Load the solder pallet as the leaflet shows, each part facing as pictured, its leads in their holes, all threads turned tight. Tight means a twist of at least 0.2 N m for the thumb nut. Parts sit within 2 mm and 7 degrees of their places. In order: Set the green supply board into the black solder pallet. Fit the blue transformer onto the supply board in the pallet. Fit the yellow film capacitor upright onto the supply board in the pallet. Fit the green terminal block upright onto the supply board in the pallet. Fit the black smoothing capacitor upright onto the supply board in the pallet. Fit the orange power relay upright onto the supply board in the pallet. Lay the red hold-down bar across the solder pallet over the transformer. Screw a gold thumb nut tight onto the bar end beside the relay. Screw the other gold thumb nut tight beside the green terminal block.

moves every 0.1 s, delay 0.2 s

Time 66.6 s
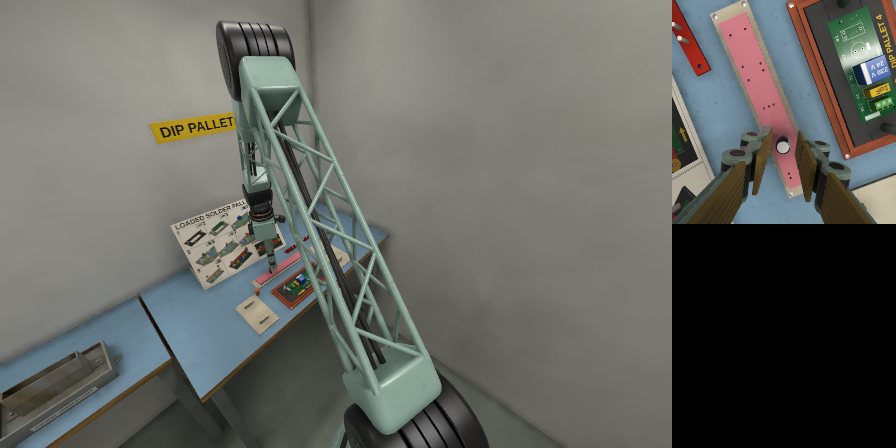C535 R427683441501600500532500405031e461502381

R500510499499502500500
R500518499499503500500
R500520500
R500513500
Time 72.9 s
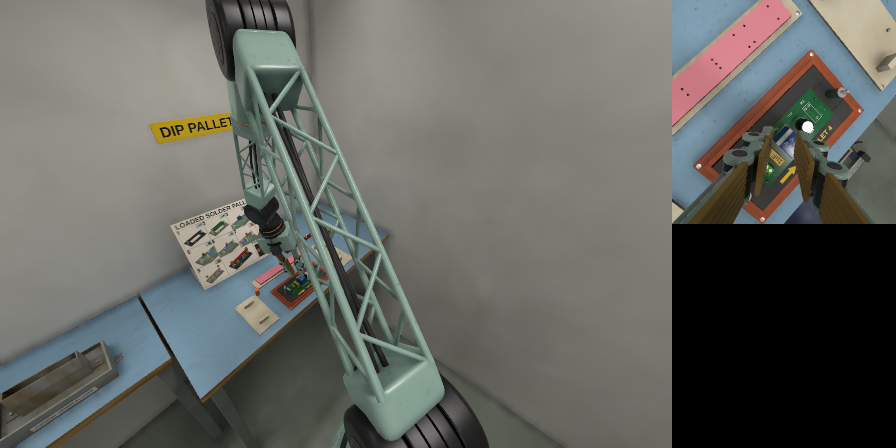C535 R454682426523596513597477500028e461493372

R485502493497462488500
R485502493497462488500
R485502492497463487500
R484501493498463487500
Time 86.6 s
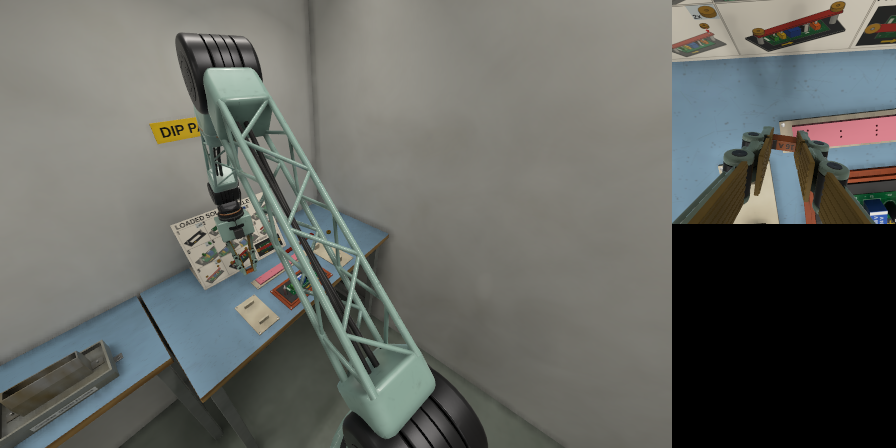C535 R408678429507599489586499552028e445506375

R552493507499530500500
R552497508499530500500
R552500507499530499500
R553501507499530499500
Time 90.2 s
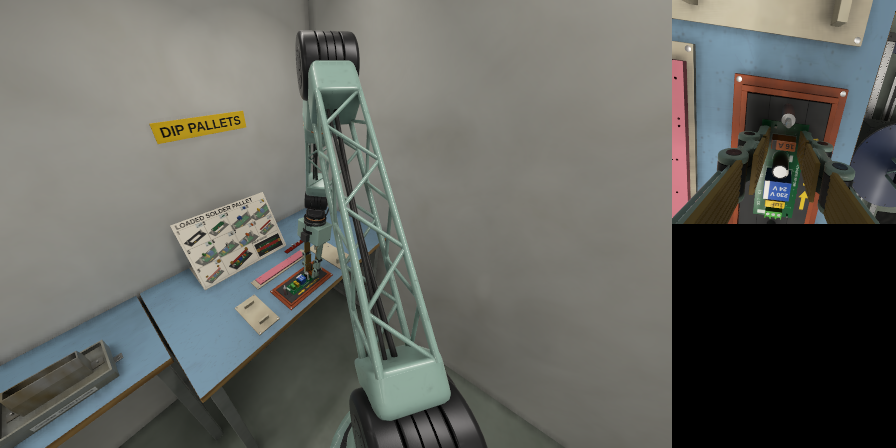C535 R470692437489599487575499434036e492504395

R499477501
R499462503501502501500
R497455508502506503500
R494465518503513508500
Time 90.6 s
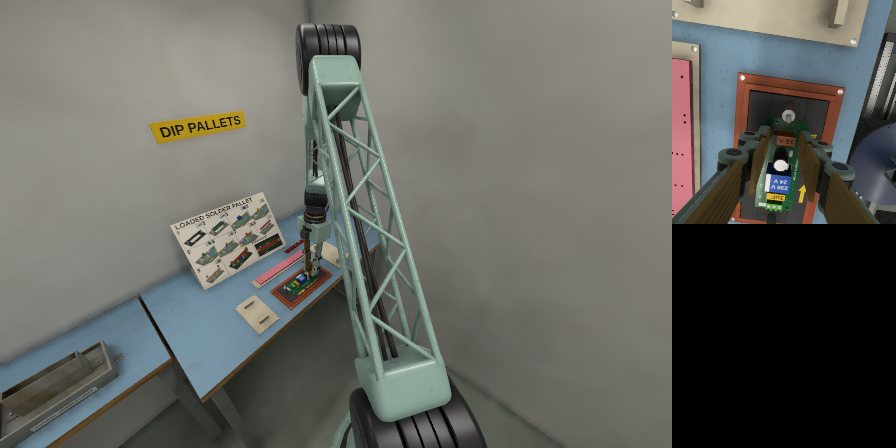C535 R470687437489599487575500434036e493500392

R490483529504520512500
R490495534504522514500
R490496531504521515500
R491497531504520515500
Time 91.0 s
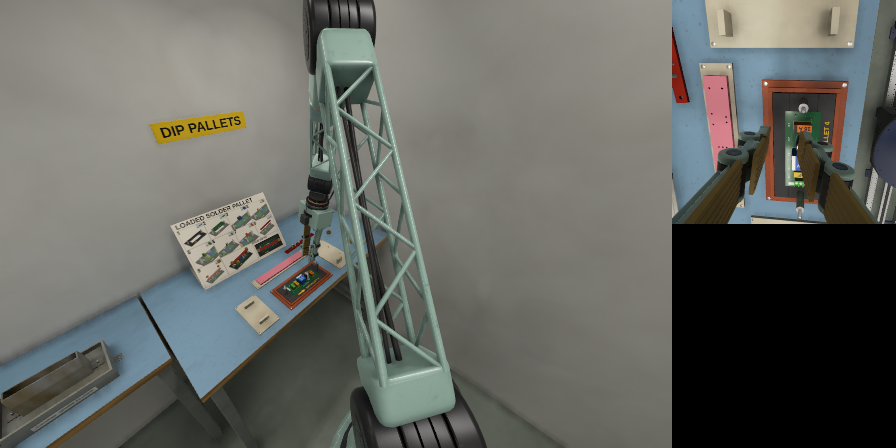C535 R467673444478597495562510422036e499491385

R491499531503520516500
R491499531502520517500
R490500532502521519500
R490501534501521521500
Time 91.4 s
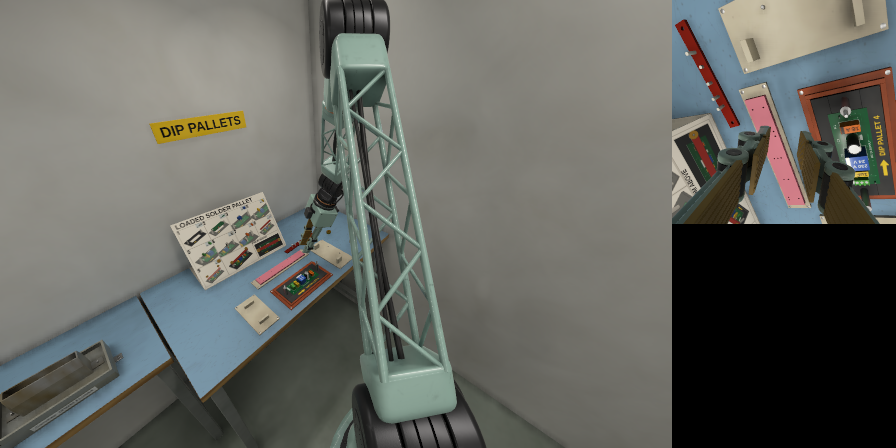C535 R463671457460591508533522408036e506494389

R489503537499522523500
R488512541497522525500
R487519543497522528500
R489526542497520528500
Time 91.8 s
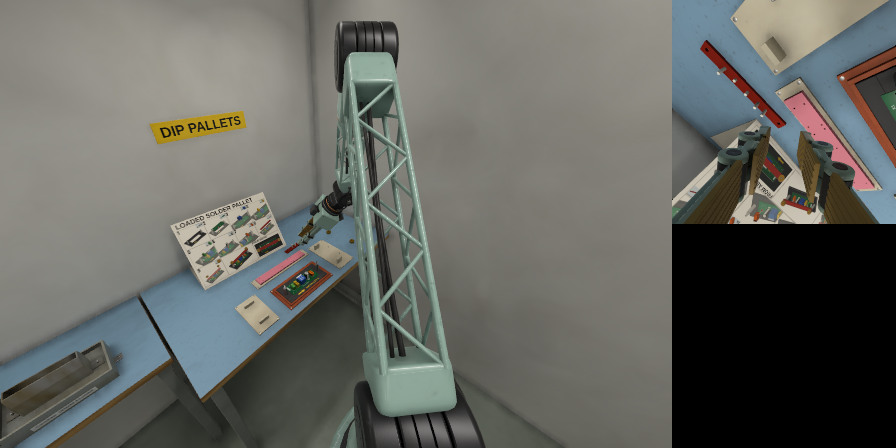C535 R458671471441578522497525403036e512502397

R491530537496517527500
R492528530496514523500
R495524523497510518500
R496515513499507512500
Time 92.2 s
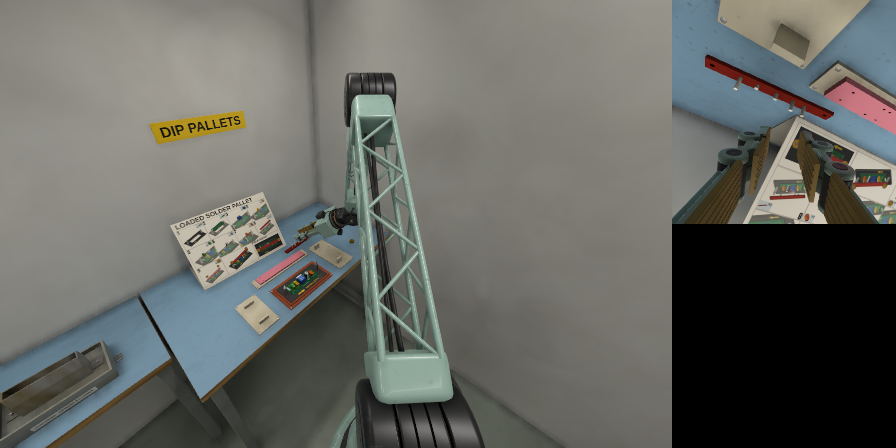C535 R453681488425555535464510407036e518525413

R499508506
R500503501
hold
hold
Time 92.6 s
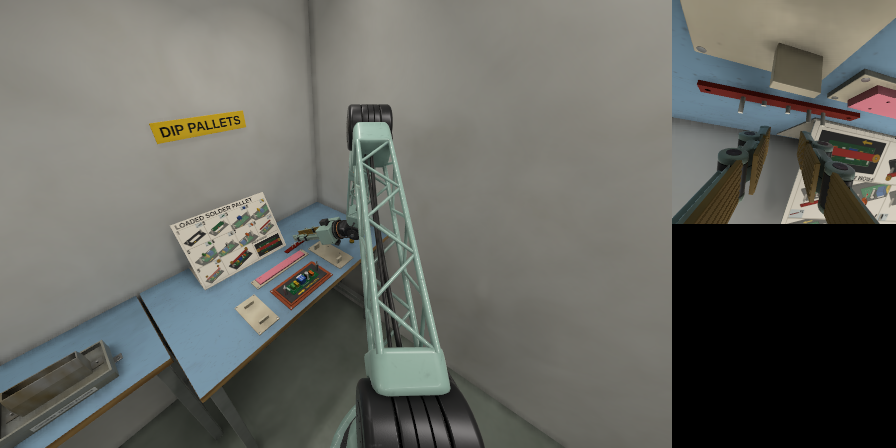C535 R451687495420543541454500411036e520539421

hold
R500500500500500500480
hold
hold
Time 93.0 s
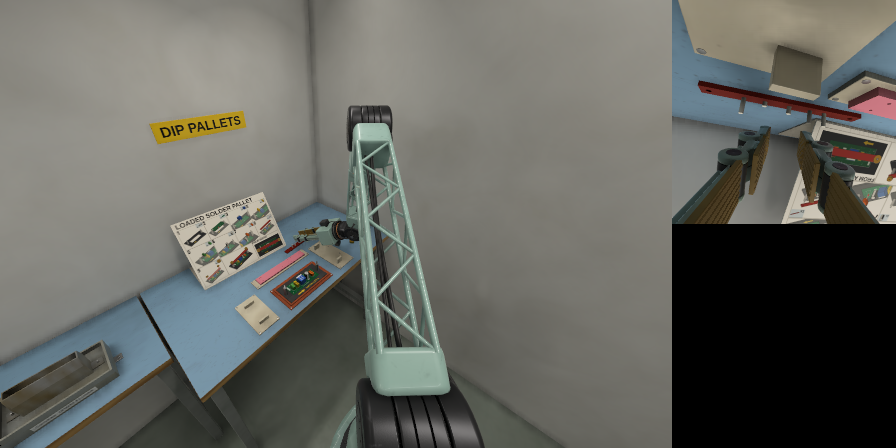C535 R452688495420543542454500411036e520540421

hold
R500502499
R499509499
R498515499
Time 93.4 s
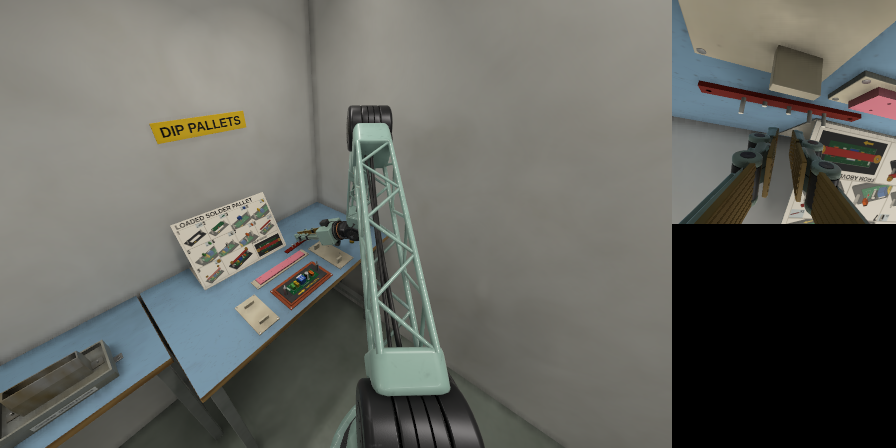C535 R452688495420543542454500411016e520540421

R498517499
R499512500
R500507500
R500503500500500500500
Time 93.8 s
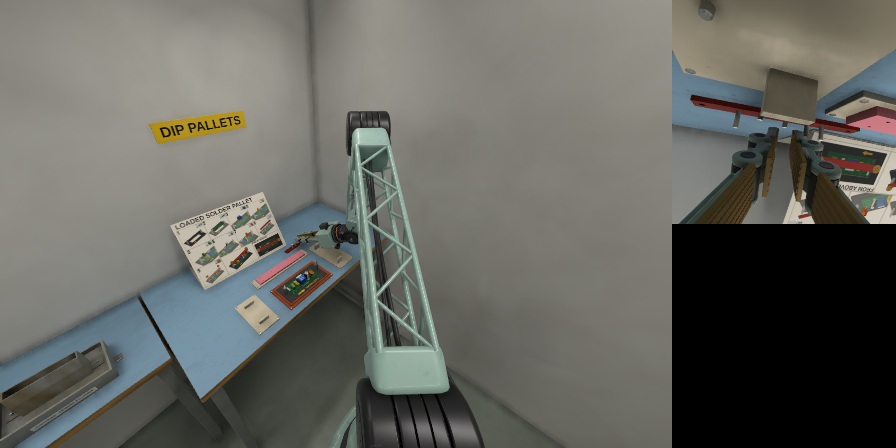C535 R451693494420543542454500411016e519544423

R500500500
hold
R500500500500500500484
R500500500
hold
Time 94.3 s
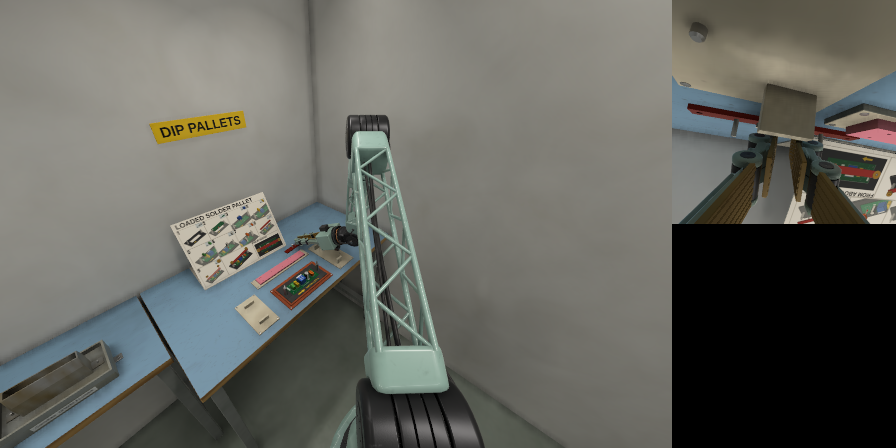C535 R451695494420542542454500411016e519546424

hold
hold
hold
R500498500
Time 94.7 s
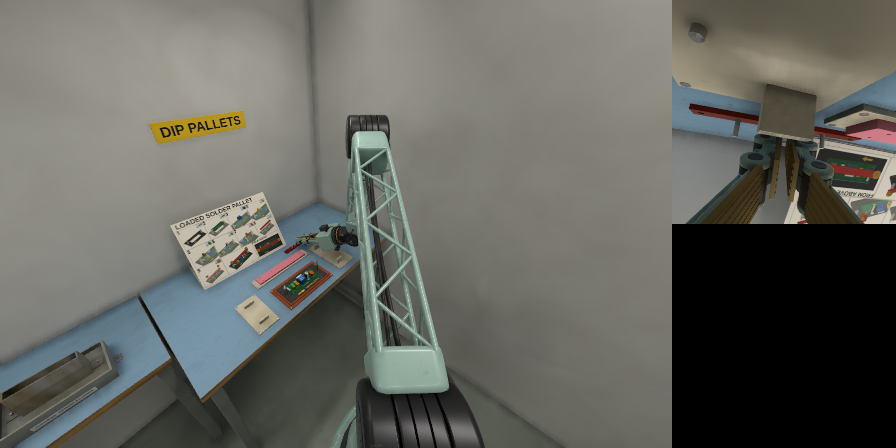C535 R451695494420542542454500411005e519546424

R500489500
R501480499499498499500
R504476495496492497500
R508477492493486494500
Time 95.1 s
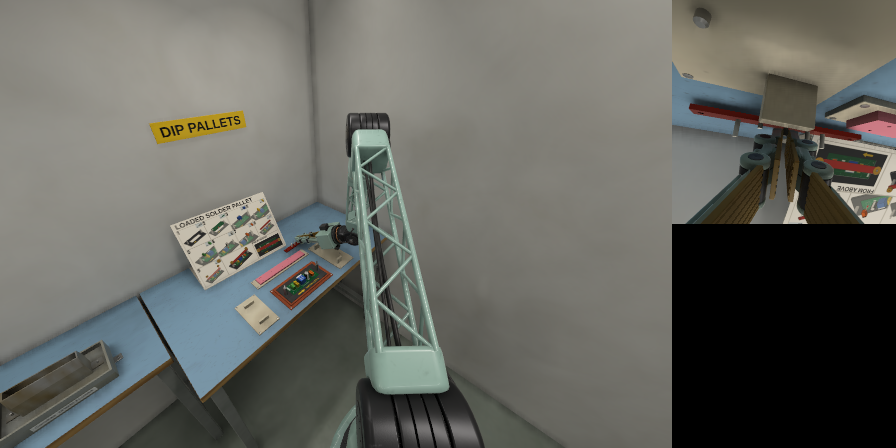C535 R451693494420542542454500411005e519545423

R511482490492482492500
R512486490492481491500
R512491490492481489500
R512493489493482485500
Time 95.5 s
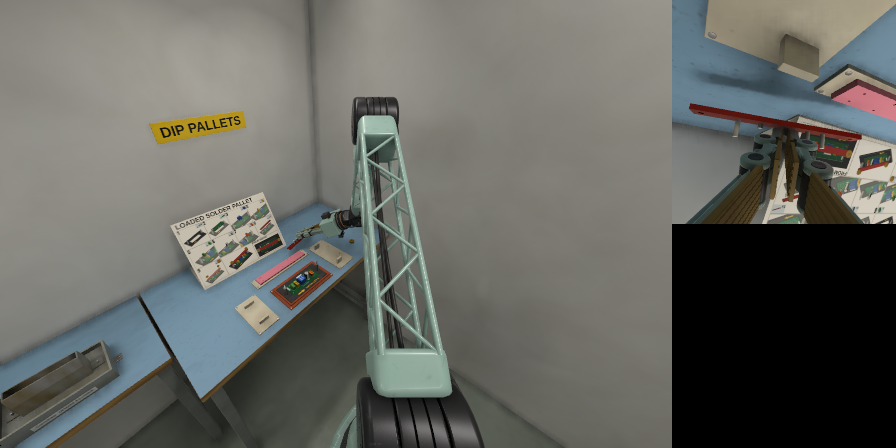C535 R454683491418552521472495404005e523535419

R512495489494483482500
R512496489494484479500
R512497490495484476500
R512498490497485473500
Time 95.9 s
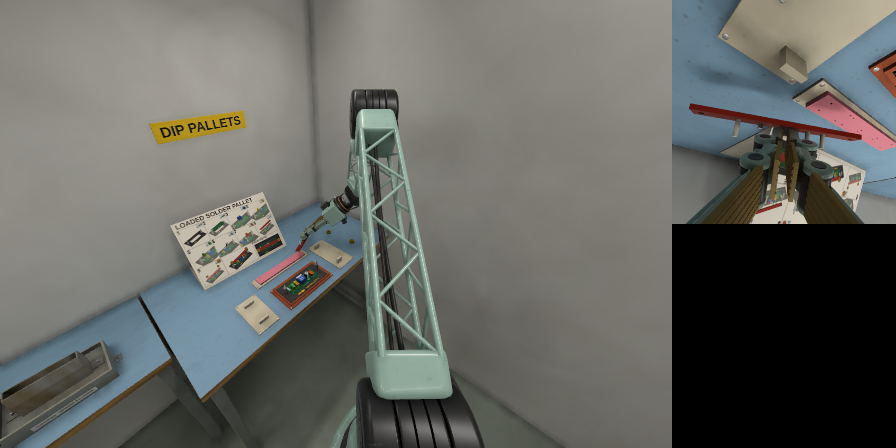C535 R459680486428570495495488401005e521530416

R512499490498486471500
R512499490499487469500
R513499491501487468500
R512500491503488467500
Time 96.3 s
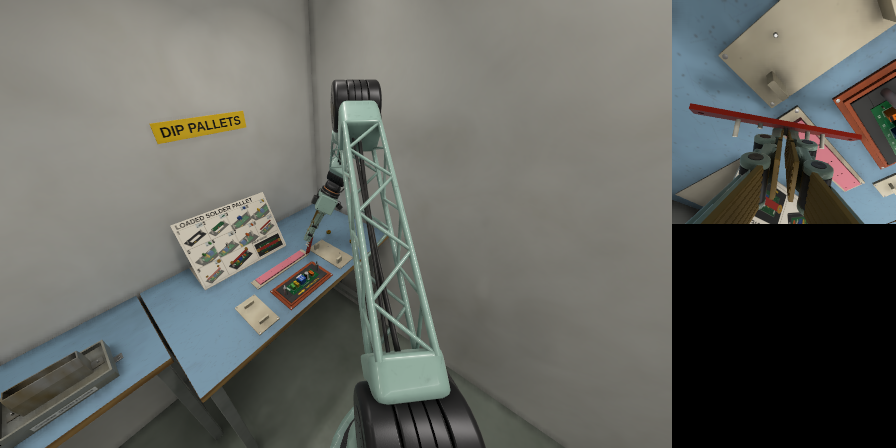C535 R464679481460589479510482402005e509525413

R512501491505488467500
R512501491507488467500
R512501491508487468500
R511502491510486469500
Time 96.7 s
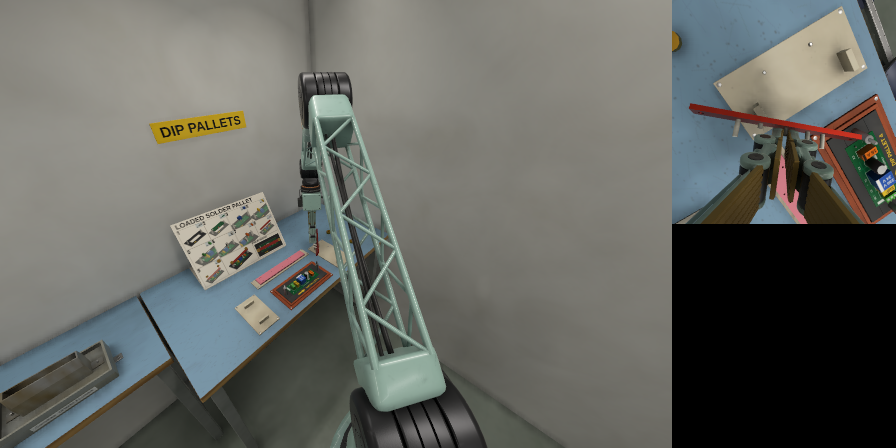C535 R470680477505598481518480404005e490521407

R511503491511485470500
R511503491512484472500
R511504491512483474500
R511507491512482477500
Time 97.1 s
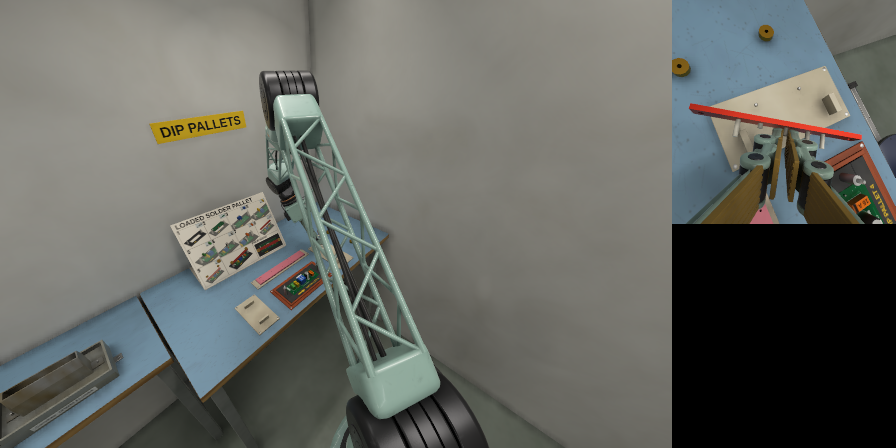C535 R475681473546589499530484406005e470520400

R511510491511481480500
R511512490510480482500
R511514490509480484500
R509514491508482487500
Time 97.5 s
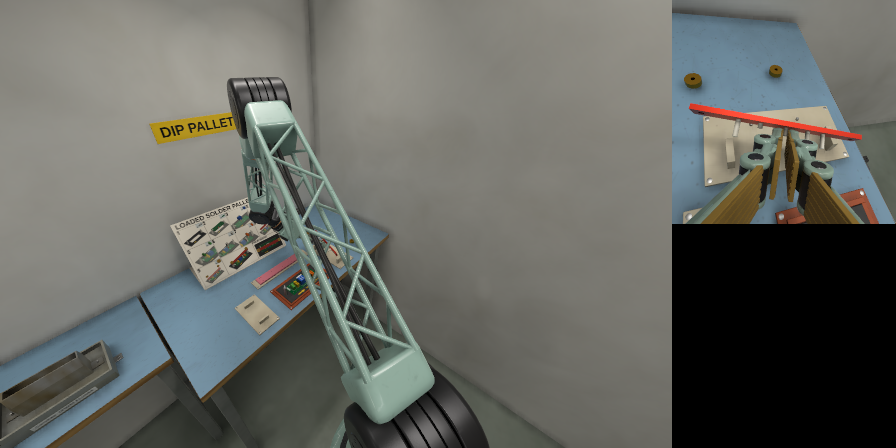C535 R480684470567569528549487414005e455523395

R506512493506486490500
R504509495504491493500
R502507498
R501508500
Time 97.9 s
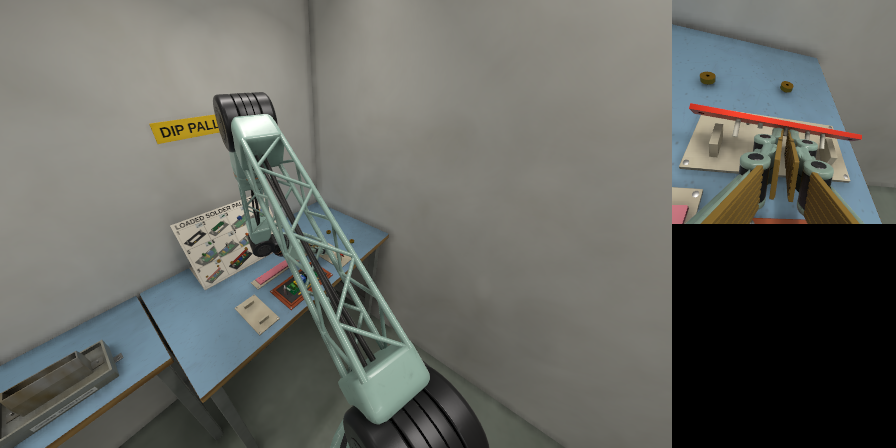C535 R484689466567553551567486427005e446530394

R500507500
R500505500
hold
R500501500
